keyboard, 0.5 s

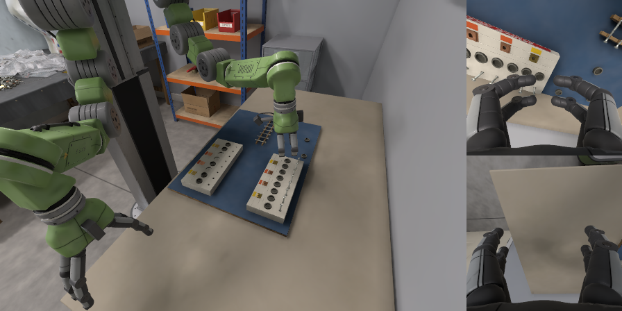R -249 425 185, 16 98 -8, 45 0 90, 126, tips 18 -74 147, 18 74 147, -18 74 147, -18 -74 147. L 159 442 531, 16 99 -2, 10 0 99, 24, tips 18 20 131, 18 -20 131, -18 -20 131, -18 19 130. Base. Camera 516, -2 66 75, 100 3 0

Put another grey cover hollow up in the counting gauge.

L> d82 f34 w36 q22 x1
